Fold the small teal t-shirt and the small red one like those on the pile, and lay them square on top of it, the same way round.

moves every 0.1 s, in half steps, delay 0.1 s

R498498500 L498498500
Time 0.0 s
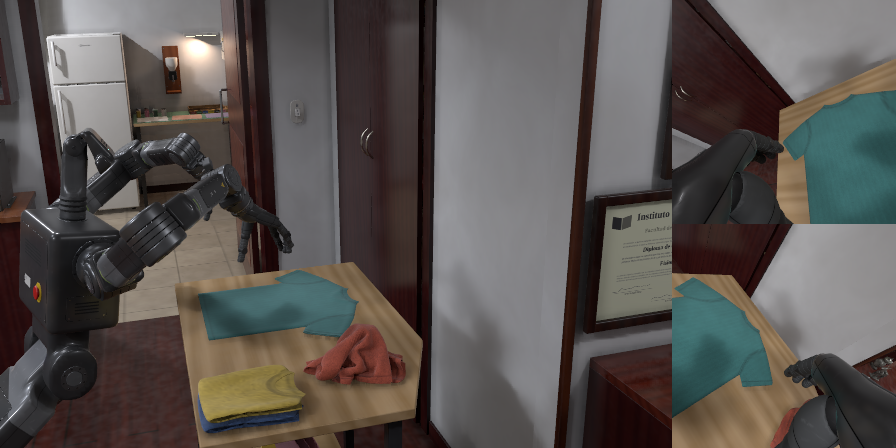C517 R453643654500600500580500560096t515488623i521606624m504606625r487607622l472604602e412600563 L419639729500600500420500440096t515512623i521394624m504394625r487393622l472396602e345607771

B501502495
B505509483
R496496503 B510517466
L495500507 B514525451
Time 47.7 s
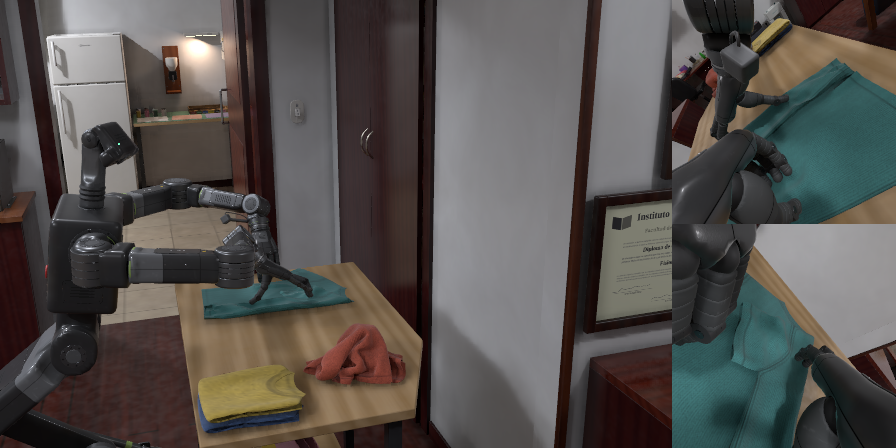C517 R456704719506598483596499527096t515464607i521630607m504630608r488631605l470624584e436647641 L438698757500600500473500596028t515475625i521432625m504431625r488432621l472430609e366645815

Lr500499500
R498498498
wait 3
R496498498
hold
hold
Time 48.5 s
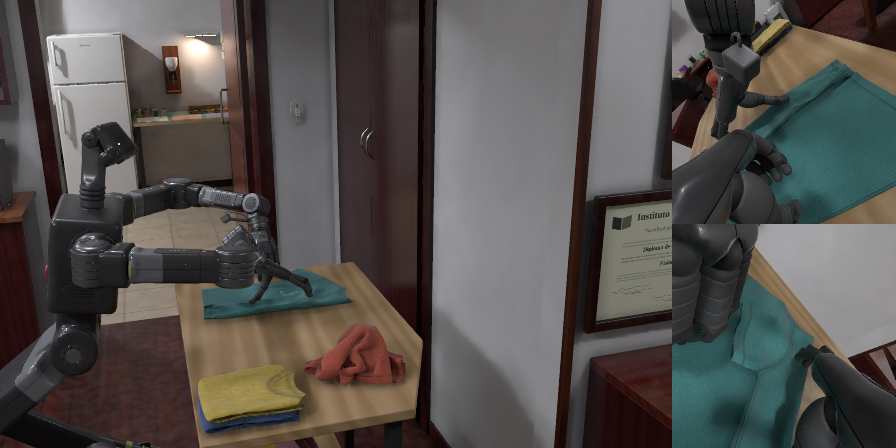C517 R456704719506598483596499527096t515464607i521630607m504630608r488631605l470624584e436647641 L438698757500600500473500596029t515475624i521431625m504431625r488431622l472428609e366645815

R500498498 L502498498500498500500t500499500r500501500l500501500
R508498503 L518496502500488500500t500495500i500504500m500505500r500505500l500505500
R515496506 L535494508500476500500
R521496509 L545492512500468500500t500495500i500505500m500505500r500505500l501505500
R521496509 L547494512500466500500t500496500i500505500m500505500r500505500l501505500e511488493
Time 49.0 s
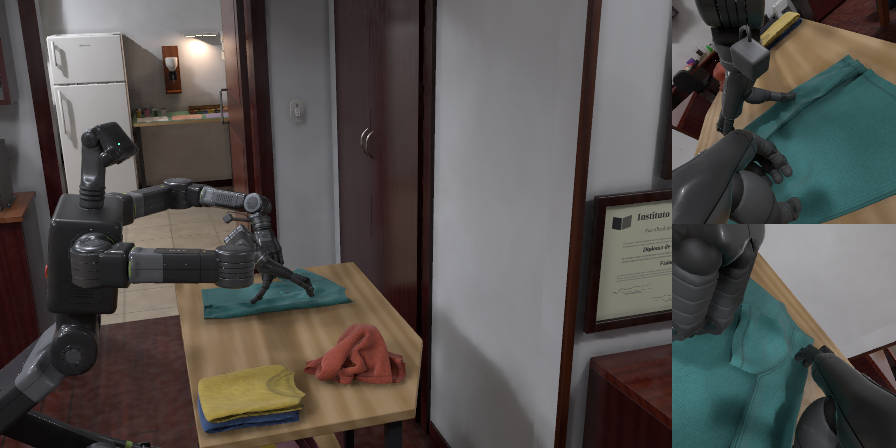C517 R458704720506598483596499527096t515464607i521630607m504630608r488631605l470624584e436647643 L443697759500600499462500593021t515471624i521435625m504435625r488435622l472433609e367645814

R519496508 L545494510500466500500t500496500i500505500m500505500r500505500l500505500
R519496508 L545494510502468498500t500496500i500505500m500505500r500505500l500505500
R521496509 L545496512502468498500t500496500i500505500m500505500r500505500l500505500
R523498509 L547498510500468498500t500496500i500505500m500505500r500505500l500505500
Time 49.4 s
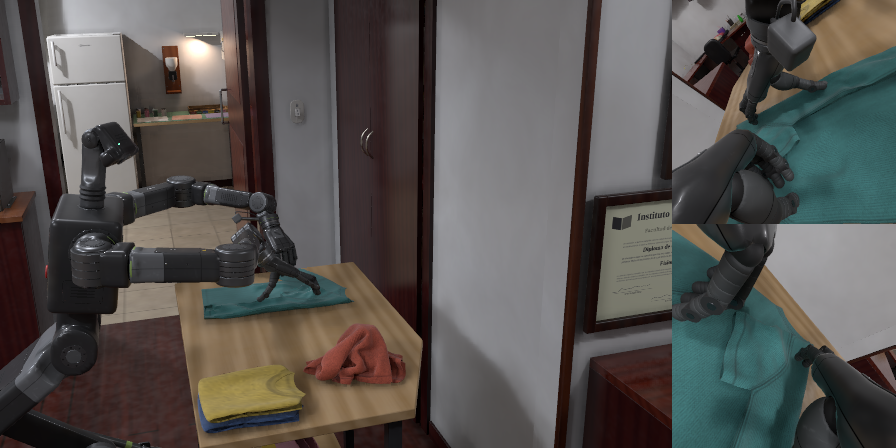C517 R463704722506598483596499527096t515464607i521630607m504630608r488631605l470624584e436647645 L453697762500600500441500581010t515466624i521441625m504441625r488441622l472439609e370643812

R523500509 L549500510500468500500t500495500i500505500m500505500r500505500l500505500
R521500511e498496514 L549502510500468500500t500495500i500505500m500505500r500505500l500505500
R521500511 L549504510500468498500t500495500i500505500m500504500r500504500l500504500
R521500509 L547504510502470498500t500498500i500502500m500501500e527490479
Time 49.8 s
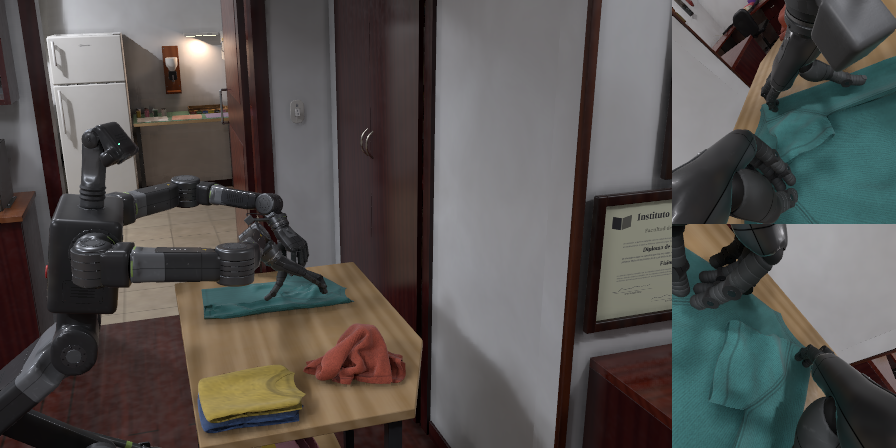C517 R468704725506598483596499527096t515464607i521630607m504630608r488631605l470624584e436647648 L464697764500600499424500565000t515461625i521447626m504448626r488448622l472445609e375642809

R519504506 L541506507502474500500t501489496i500507497m500503498e525490479
R515504506 L534508504500478500500t503475489i499514494m500507496
R510506503 L522510503500486498500t503472486i499516493m500508496
R504506502 L512510501t502482493i499512496m500505499
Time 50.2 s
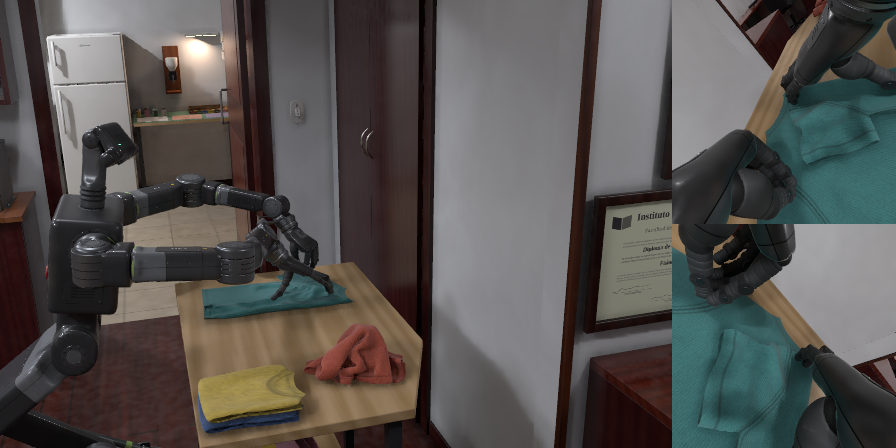C517 R472705727506598483596499527096t515464607i521630607m504630608r488631605l470624584e436648650 L472700766500600499414500550000t515455623i521448626m504451624r488449622l472447609e379641805

R500508500 L504512500t502493497i501507497m501502500
R500508498 L500512498t502501500i503504499m501500501
R500508498 L500512498t501501500i500502499m500499500
R500508498 L500512498t500499499
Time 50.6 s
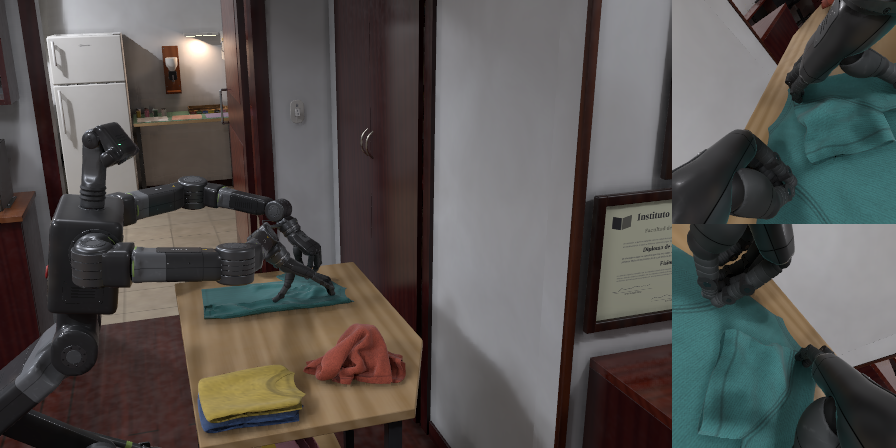C517 R472708727506598483596499527096t515464607i521630607m504630608r488631605l470624584e435649650 L473702767500600499413501550000t515457624i522448626m504451625r488449622l472447609e380643805

R498508500 L498512498
R498508500 L498512498i500503499m501500500
Rt500500499 Lt501491497i499507498m501503499r500504500l500504500
Lt503477490i498514494m501507497
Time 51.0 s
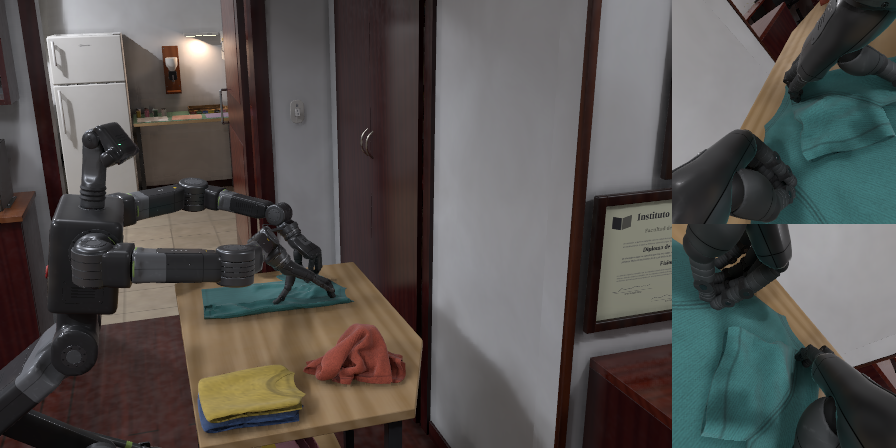C517 R472709728506598483596499527096t514464606i521630607m504630608r488631605l470624584e435650650 L474705767501600499413501550000t515458623i522448626m504450625r488449622l472447609e380644804

Rt501500500 L498504498t505464480i497521489m501510495
Lt506465479i498522488m501510494
R498500498 Li498522489
Rt502500500 Lt505467480i497523489
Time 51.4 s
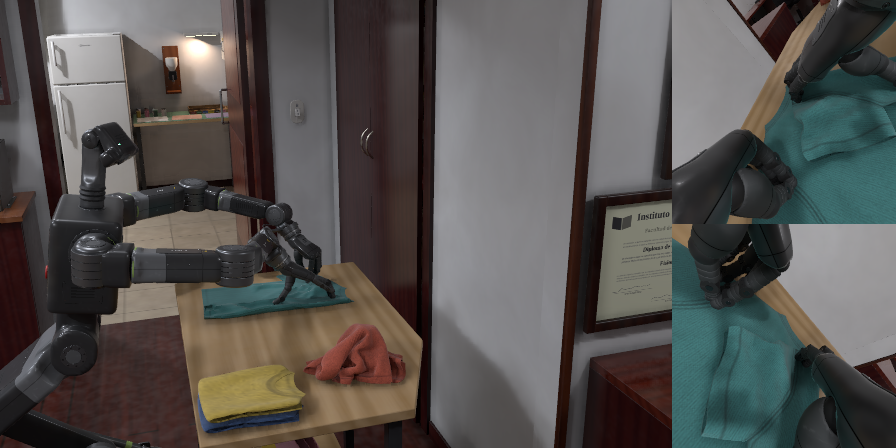C517 R472709728506598483596499527096t514463606i521630607m504630608r488631605l470624584e435650650 L474705767501600499413501550000t515453622i522449626m508451625r488453622l472451609e380644804

R501500494
R501500488500504498500 Lt505467480
R502500484t501501501 Li497523488
R502500482500506500500
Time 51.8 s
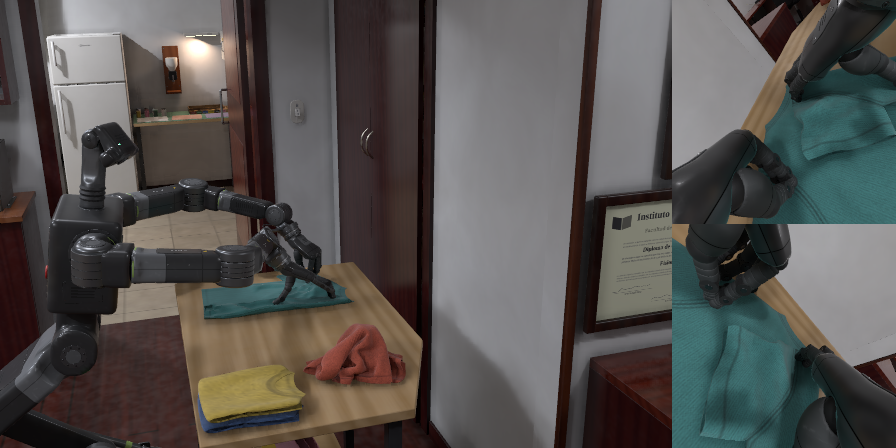C517 R473709727506598483597498525096t516463605i521630607m504630608r488631605l470624584e435650649 L474705767501600499413501550000t516453622i522448626m508451625r488453622l472451609e380644804

R504500482500506500500
R504500482500506500500
R504500482i500500501
R504500482500504498500t499501501
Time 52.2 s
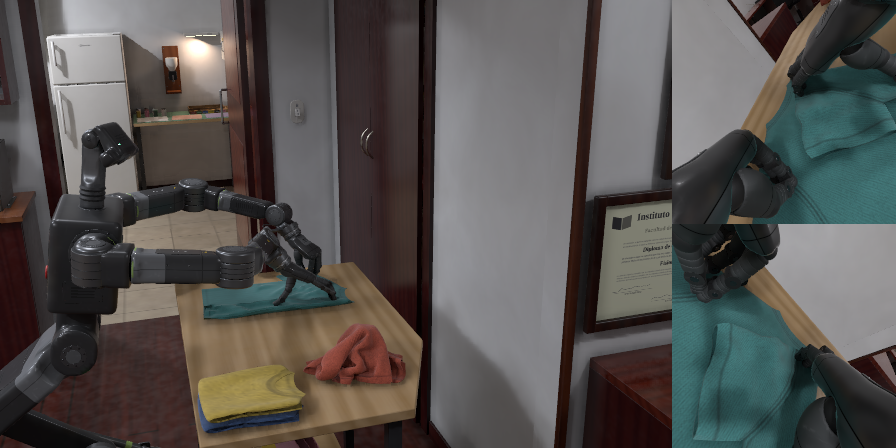C517 R473709724505598483598499522096t516463606i521630607m504630608r488631605l470624584e436650648 L474705767501600499413501550000t516453622i522448626m508451625r488453622l472451609e380644804

R504500482500506498500
R504500482500506500500
R504500480500506500500t498501501i500499500
R504500480e501494492
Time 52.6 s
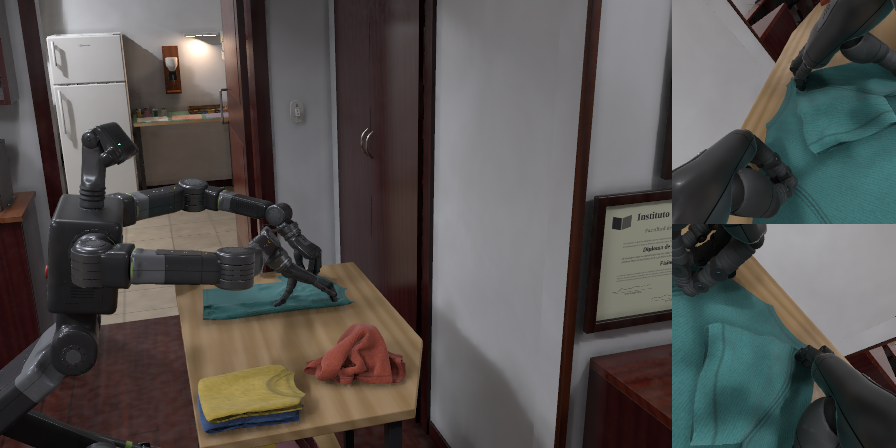C517 R474709721504598483598499519096t516463606i521630607m504630608r488631605l470624584e436650646 L474705767501600499413501550000t516453622i522448626m508451625r488453622l472451609e380644804

R504500482500504500500
R504500482500506500500t498501501
R502500486
hold
